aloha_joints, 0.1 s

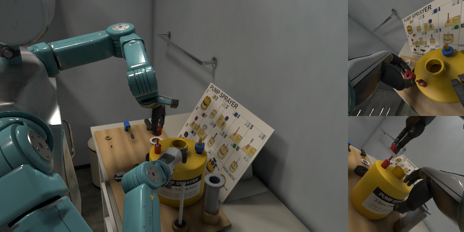R joints 34 45 -58 136 4 -50 46, 422 -50 166, 41 32 -85, 67 53 52, 70, tips 15 4 124, 24 89 125, 7 89 126. L joints 107 11 -98 112 83 -116 155, 408 78 246, 1 1 -100, -53 -85 -1, 22, tips 16 -29 124, 24 -66 125, 6 -66 125. Torso joints 326. Base. Camera 143 -644 696, 36 81 -47, 92 -39 5
[1.874, 0.200, -1.704, 1.963, 1.447, -2.017, 2.708, 0.23, 0.016, -0.029, 0.124, 0.024, -0.066, 0.125, 0.006, -0.066, 0.125, 0.586, 0.778, -1.012, 2.367, 0.070, -0.865, 0.804, 0.73, 0.015, 0.004, 0.124, 0.024, 0.089, 0.125, 0.007, 0.089, 0.126, 0.326, 0.000, 0.000, 0.000]

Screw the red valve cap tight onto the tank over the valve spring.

[1.910, 0.147, -1.735, 1.909, 1.501, -1.979, 2.742, 0.08, 0.016, -0.046, 0.119, 0.023, -0.057, 0.123, 0.006, -0.057, 0.122, 0.591, 0.778, -1.012, 2.371, 0.074, -0.869, 0.803, 0.72, 0.015, 0.005, 0.124, 0.024, 0.089, 0.125, 0.007, 0.089, 0.125, 0.325, 0.000, 0.000, 0.000]
